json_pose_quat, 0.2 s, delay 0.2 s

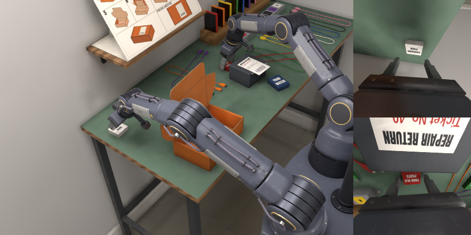R 658 -462 28, 24 -1 -97, 3 100 0, 63. L 783 114 76, 60 -14 -78, 9 99 -11, 68. Base. Camera -90 802 1054, 48 -56 -68, -80 -59 -8
{"right": {"position": [0.658, -0.462, 0.028], "rotation": [0.122, 0.013, 0.992, -0.001], "gripper": 0.063}, "left": {"position": [0.783, 0.114, 0.076], "rotation": [0.322, 0.026, 0.944, -0.067], "gripper": 0.068}, "base": [0.000, 0.000, 0.000]}

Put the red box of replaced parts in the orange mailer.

{"right": {"position": [0.658, -0.463, 0.021], "rotation": [0.124, 0.017, 0.992, -0.005], "gripper": 0.057}}
